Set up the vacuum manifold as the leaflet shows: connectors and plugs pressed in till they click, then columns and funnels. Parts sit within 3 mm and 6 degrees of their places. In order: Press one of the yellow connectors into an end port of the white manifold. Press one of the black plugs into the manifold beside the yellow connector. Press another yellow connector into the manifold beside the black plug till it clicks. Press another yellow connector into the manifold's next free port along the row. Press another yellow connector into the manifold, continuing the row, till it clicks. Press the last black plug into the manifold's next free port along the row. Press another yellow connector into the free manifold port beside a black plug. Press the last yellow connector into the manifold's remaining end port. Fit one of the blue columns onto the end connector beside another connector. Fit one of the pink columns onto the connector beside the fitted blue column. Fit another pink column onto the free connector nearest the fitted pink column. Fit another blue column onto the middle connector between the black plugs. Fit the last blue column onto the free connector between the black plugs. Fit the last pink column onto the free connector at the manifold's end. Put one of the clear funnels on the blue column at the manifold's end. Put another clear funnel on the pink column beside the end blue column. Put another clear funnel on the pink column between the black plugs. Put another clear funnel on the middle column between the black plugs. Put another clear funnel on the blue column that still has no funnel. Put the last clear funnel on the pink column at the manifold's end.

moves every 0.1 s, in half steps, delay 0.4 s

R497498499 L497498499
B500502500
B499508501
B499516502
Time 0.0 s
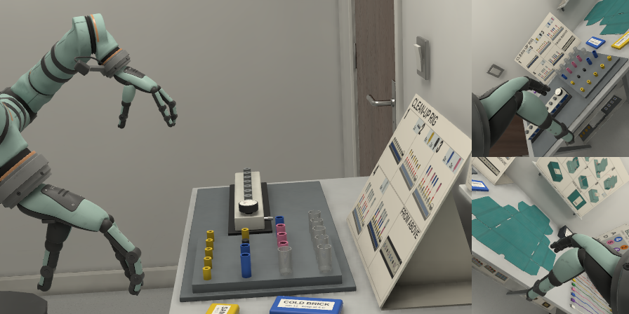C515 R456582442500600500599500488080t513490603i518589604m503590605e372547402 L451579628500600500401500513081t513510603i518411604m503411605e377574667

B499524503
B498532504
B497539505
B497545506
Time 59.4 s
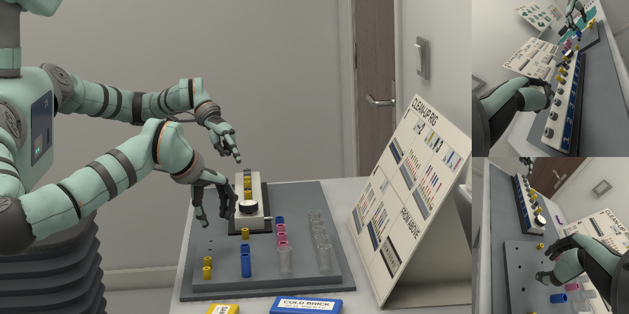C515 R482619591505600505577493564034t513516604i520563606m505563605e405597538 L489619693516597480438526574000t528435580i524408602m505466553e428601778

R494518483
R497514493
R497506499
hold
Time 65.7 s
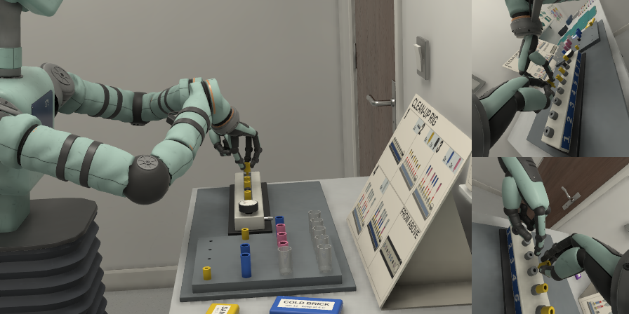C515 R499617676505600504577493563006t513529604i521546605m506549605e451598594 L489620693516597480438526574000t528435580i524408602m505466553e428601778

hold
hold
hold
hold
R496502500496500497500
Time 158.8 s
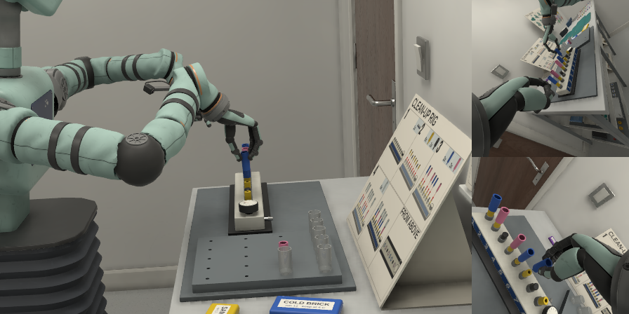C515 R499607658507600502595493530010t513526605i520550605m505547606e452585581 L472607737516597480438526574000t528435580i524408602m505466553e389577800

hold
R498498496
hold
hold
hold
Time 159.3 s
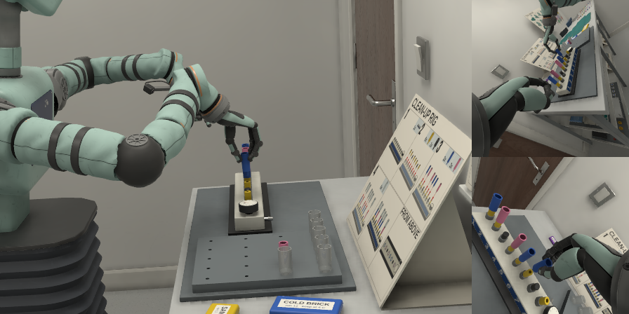C515 R499608658507600502595493530010t513526605i520550605m505547606e451586581 L472607737516597480438526574000t528435580i524408602m505466553e389577800

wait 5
R498502496
R497508495
R498508496
R496506497
R496506497
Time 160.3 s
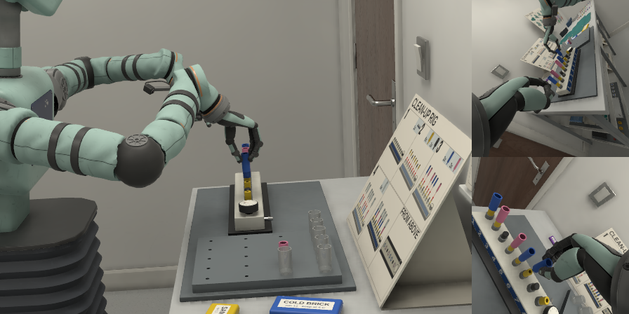C515 R499608658507600502595493530010t512526604i520550605m505547606e451586581 L472607737516597480438526574000t528435580i524408602m505466553e389577800

R499506498
R497510499
R497512499
R499508498
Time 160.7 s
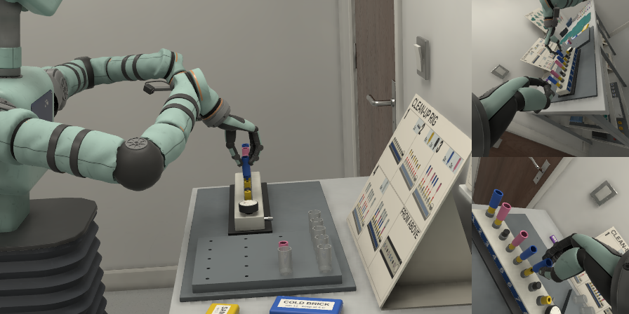C515 R499610657507600502595493530010t512526604i520550605m505547606e451588580 L472607737516597480438526574000t528435580i524408602m505466553e389577800

R499506498
R497504499t501509498
hold
hold
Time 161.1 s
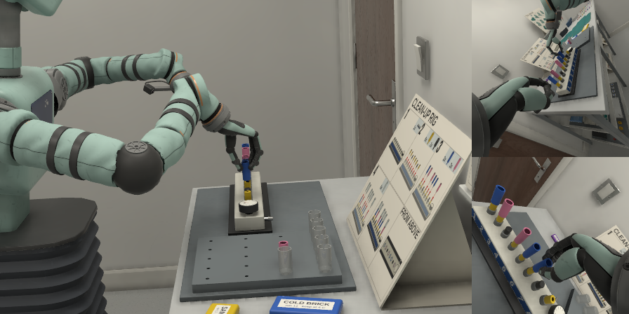C515 R499613658507600502595493530010t512526604i520550605m505547606e450589580 L472607737516597480438526574000t528435580i524408602m505466553e389577800

hold
R499498498t501505499i500498500m500498499
Rt499500500i500499500m500499500
R499498498t500499500i500501500m500501500
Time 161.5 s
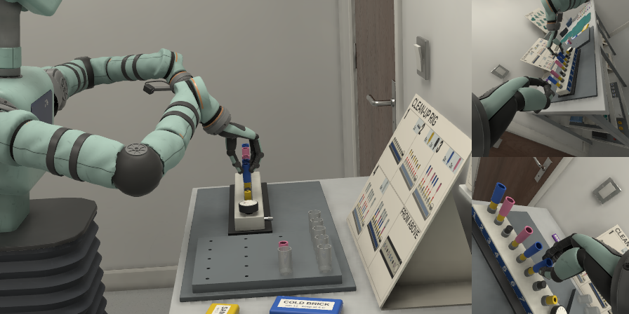C515 R499614658507600502595493530010t512526604i520550605m505547606e450590581 L472607737516597480438526574000t528435580i524408602m505466553e389577800

Rt500498500i500502500m500502500
Rt500498500i500503500m500503500
Rt500497500i500503500m500503500
Rt500493500i500508500m500511500
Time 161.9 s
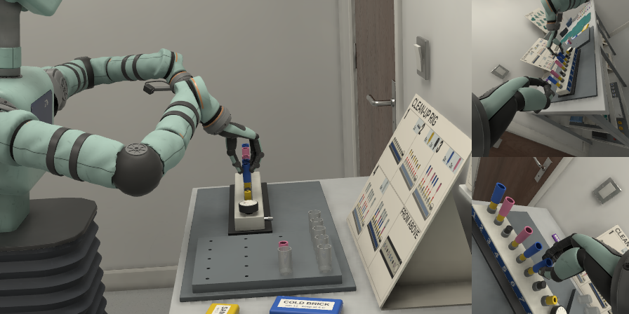C515 R499614658507600502595493530011t512525605i520550605m505548606e450590581 L472607737516597480438526574000t528435580i524408602m505466553e389577800

R496492497t500490500i500511500m500514500
R496482497t500493500
R497474495
R502466481
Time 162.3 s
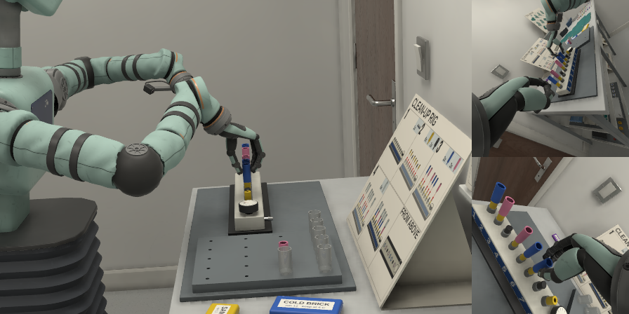C515 R499614658507600502595493530017t512522605i520553605m505551606e450590581 L472607737516597480438526574000t528435580i524408602m505466553e389577800

R506462462
R509478436e482498458
R512498414e470512443
R512508405
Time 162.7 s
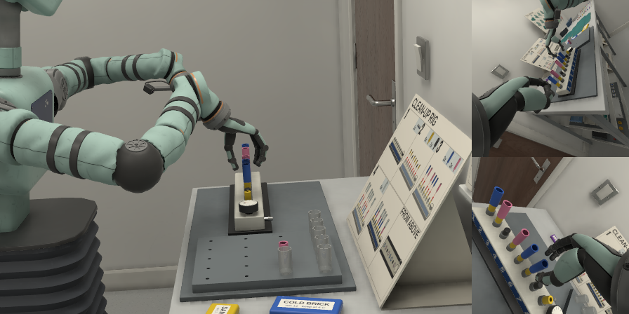C515 R499610657507600502595493530036t512515605i520563605m505564606e451588580 L472607737516597480438526574000t528435580i524408602m505466553e389577800

R512508405
R513508407
R513508407
R514508404
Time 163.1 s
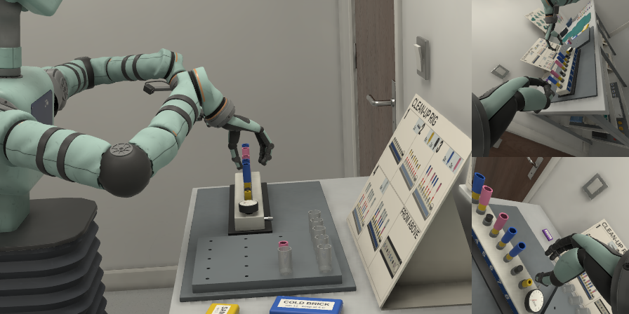C515 R502608642507600502595493530037t512514605i520564605m505564606e447587571 L472607737516597480438526574000t528435580i524408602m505466553e389577800

R515510406
R513510407
R514508404
R515508406
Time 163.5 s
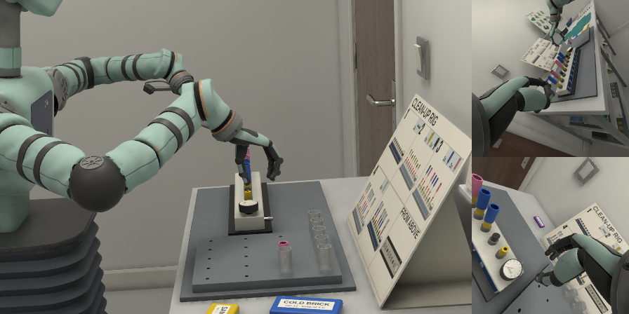C515 R506610618507600502595493530037t512514605i520564605m505564606e435588555 L472607737516597480438526574000t528435580i524408602m505466553e389577800

R513510407
R511510412e477506485
R511508421
R509510436
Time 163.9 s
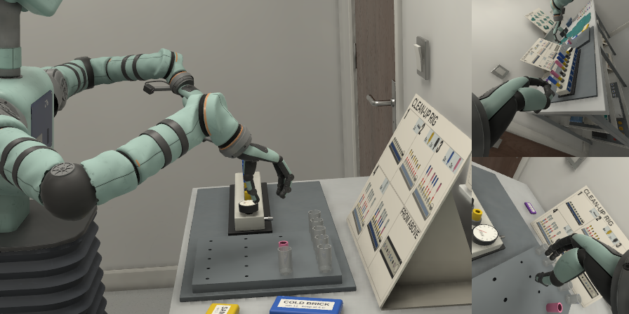C515 R509613597507600502595493530037t512514605i520564605m505564606e426588547 L472607736516597480438526574000t528435580i524408602m505466553e389577800

R506514453
R503518470
R501518484
R499512494
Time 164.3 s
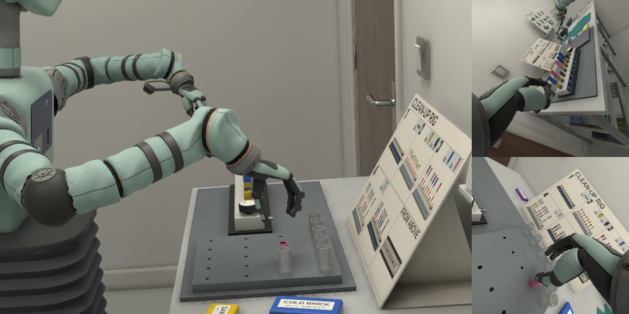C515 R512616580507600502595493530037t512514605i520564605m505564606e421588544 L472607736516597480438526574000t528435580i524408602m505466553e389577800

R497504499
hold
hold
hold
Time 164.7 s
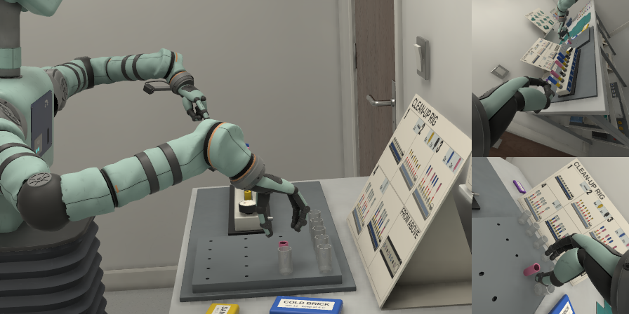C515 R513620575507600502595493530037t512514605i520564605m505564606e420590543 L472607736516597480438526574000t528435580i524408602m505466553e389577800

R498498501
R498504501t501508500i500495500m500494500
R498516501
R498522501i500495500m500494500
R497524499t500506500i500495500m500494500
R497522499t500505500i500495500m500494500
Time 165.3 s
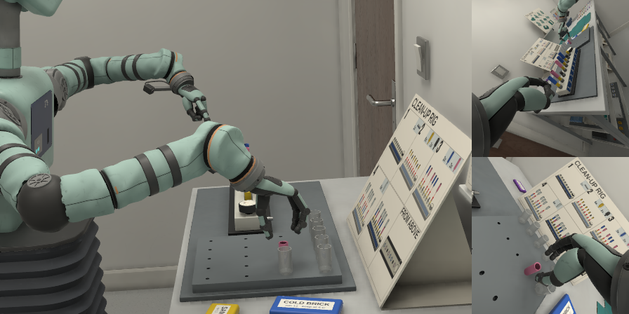C515 R513620575507600502595493530037t512514605i520564605m505564606e420590543 L472607736516597480438526574000t528435580i524408602m505466553e389577800

R498516501t500505500i500494500m500494500
R498510501t500505500i500494500m500494500
R497504499t500505500i500494500m500494500
R497502499t500501500i500498500m500494500
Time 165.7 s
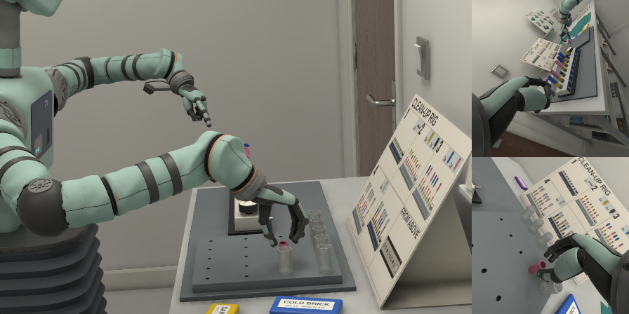C515 R513625575507600502595493530023t513522605i520558605m505558606e419593544 L472607736516597480438526574000t528435580i524408602m505466553e389577800

R497500499i500500499m500493499
R497498499t500506498i499496499m500498498
R497496499t501511497i499494499m500498498
R497488499t500510497i499495499
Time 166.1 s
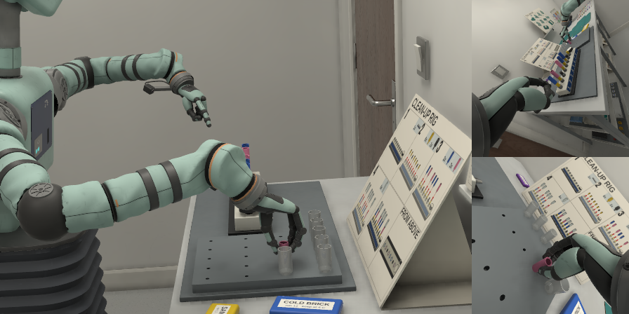C515 R513628575507600502595493530012t513527605i520552606m505550606e419594544 L472607736516597480438526574000t528435580i524408602m505466553e389577800

R497476499
R495464509t501508498
R493454526
R488454548
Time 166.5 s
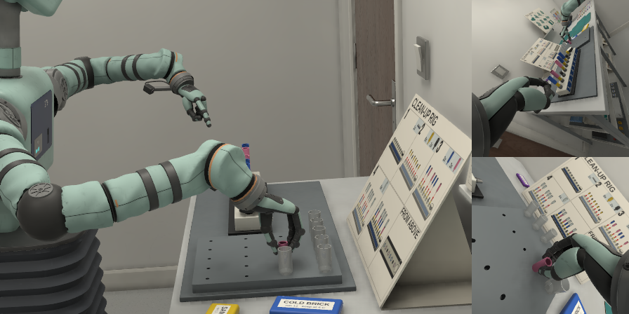C515 R513628575507600502595493530010t513528605i520552606m505549606e419594544 L472607736516597480438526574000t528435580i524408602m505466553e389577800

R482464573
R479472590
R477474595t502509497i499494498m500496498
R477476595t502510497
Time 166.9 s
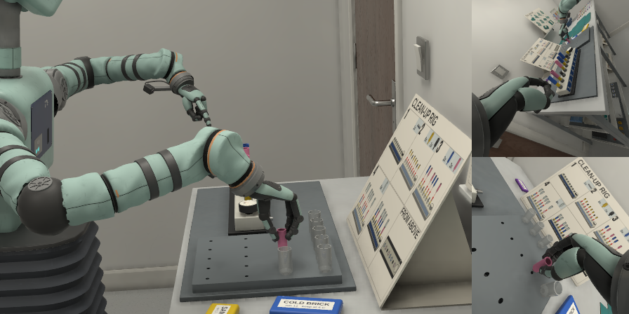C515 R512620579507600502595493530010t512528605i520552606m505549606e420590544 L472607736516597480438526574000t528435580i524408602m505466553e389577800

R478476593
R478476593
R476476594
R477476591
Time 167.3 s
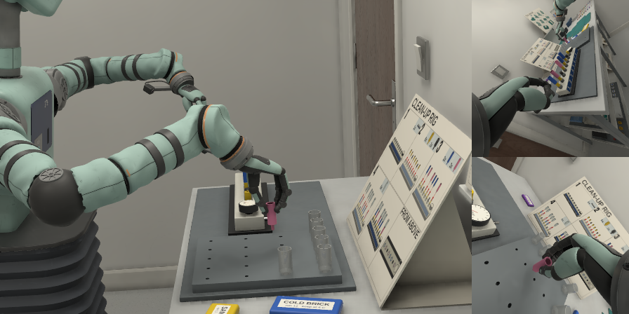C515 R508615596507600502595493530010t512528605i520552606m505549606e424589546 L472607737516597480438526574000t528435580i524408602m505466553e389577800

R478478584e543498548
R480480574e538498546
R485484561e531498541
R487492546e525498533
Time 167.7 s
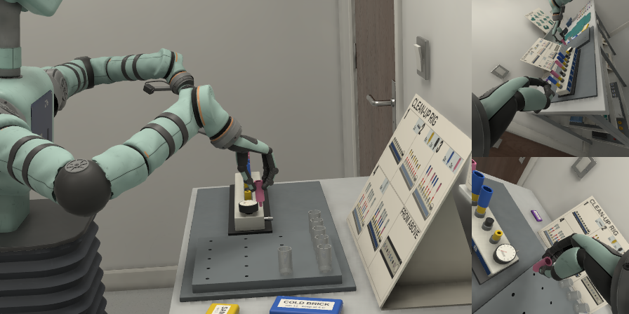C515 R504610618507600502595493530009t513528605i521552606m505548605e434588554 L472607737516597480438526574000t528435580i524408602m505466553e389577800

R490498534
R494502519
R495504509
hold
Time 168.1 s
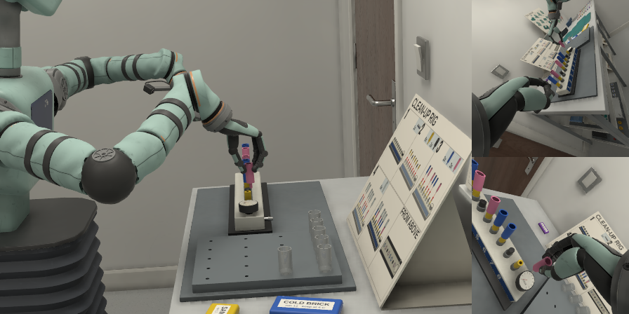C515 R500607635507600502595493530009t513528605i521552606m505548605e442587563 L472607737516597480438526574000t528435580i524408602m505466553e389577800

hold
R498498496
hold
hold
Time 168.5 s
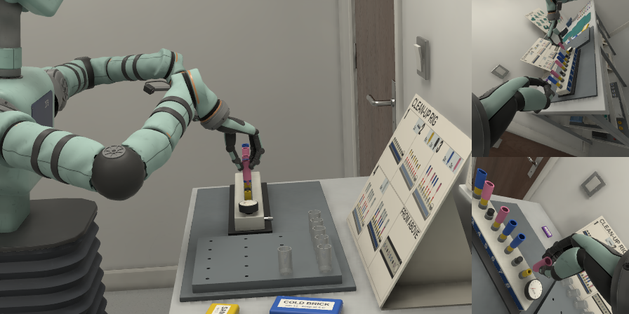C515 R499607640507600502595493530009t513528605i521552606m505548605e444587567 L472607737516597480438526574000t528435580i524408602m505466553e389577800

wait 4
R497498499
R496500497
R497504495503500501500
R497508495504500503500
R497508495504500505500
R498506496505500502500
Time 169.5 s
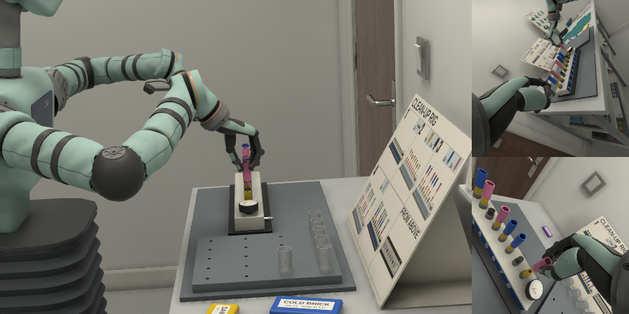C515 R499608640507600502595493530009t513528605i521552606m505548605e444587567 L472607737516597480438526574000t528435580i524408602m505466553e389577800

R499506498
R497508499
R497510499
R497510499
